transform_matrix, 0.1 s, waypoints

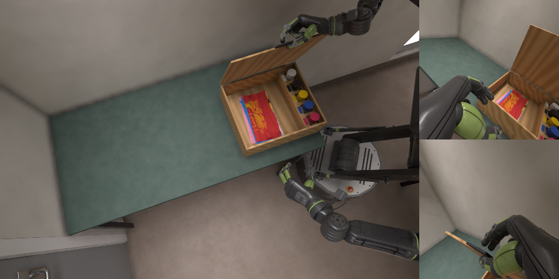R 618 47 443, 53 66 -53, 83 -53 17, 15, tips 15 32 124, 24 62 125, 6 62 125, -10 40 66, -21 39 60. L 451 420 288, 4 -81 -58, -100 -5 1, 46, tips 15 -17 125, 24 -77 125, 6 -77 125, -10 -40 66, -21 -39 59. Base. Camera 648 696 1194, 13 -30 -95, -95 -32 -3
right matrix: 0.169 0.828 0.534 0.618 0.528 -0.534 0.661 0.047 0.833 0.170 -0.527 0.443; gripper: 0.015; thumb: 0.015 0.032 0.124; index: 0.024 0.062 0.125; middle: 0.006 0.062 0.125; ring: -0.010 0.040 0.066; little: -0.021 0.039 0.060
left matrix: 0.038 -0.999 0.038 0.451 -0.582 -0.053 -0.812 0.420 0.812 0.009 -0.583 0.288; gripper: 0.046; thumb: 0.015 -0.017 0.125; index: 0.024 -0.077 0.125; middle: 0.006 -0.077 0.125; ring: -0.010 -0.040 0.066; little: -0.021 -0.039 0.059
base: 0.000 0.000 0.000

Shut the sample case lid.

right matrix: 0.076 0.822 0.564 0.590 0.609 -0.486 0.627 0.083 0.789 0.296 -0.538 0.423; index: 0.024 0.062 0.126; ring: -0.010 0.040 0.067
left matrix: 0.042 -0.998 0.042 0.452 -0.583 -0.058 -0.810 0.421 0.811 0.009 -0.584 0.288; thumb: 0.015 -0.016 0.125; middle: 0.006 -0.077 0.126; little: -0.021 -0.039 0.058
